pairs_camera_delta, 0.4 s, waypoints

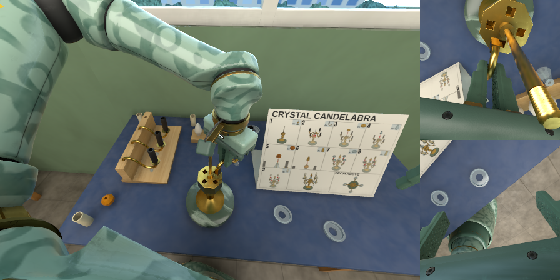R 436 109 285, 1 67 75, 84 40 -36, 110. L 40 51 398, 0 67 74, -68 -54 49, 8. Base. Head 21 48. Camera 564, 0 -67 -74

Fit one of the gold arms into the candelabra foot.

R: position x=+0 y=+0 z=+0 | L: position x=-5 y=-4 z=+9 rotation rx=+0.5 ry=+0.3 rz=+0.4 grip=-8 | base forward=+0 left=+0 turn_left=+0.0
